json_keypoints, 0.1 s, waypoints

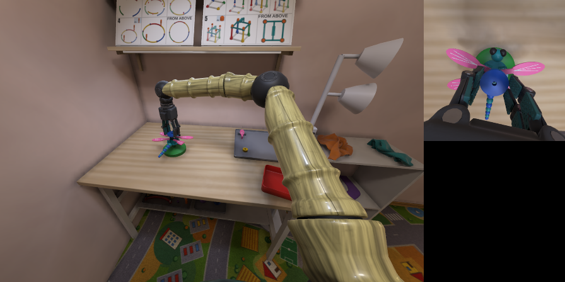R 879 -41 132, 0 0 -100, -66 -75 0, 52. Base. Head -19 33. Camera 135 -29 532, 79 -27 -55, -32 -95 0
{"arm": {"points": [879.9, -41.0, 251.8, 903.3, -13.9, 131.7, 855.4, -68.1, 131.9]}, "base": [0.0, 0.0, 0.000], "head": [-0.331, 0.580]}

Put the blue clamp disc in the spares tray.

{"arm": {"points": [877.8, -52.8, 259.7, 897.8, -29.3, 139.6, 856.6, -76.6, 139.9]}, "head": [-0.313, 0.580]}
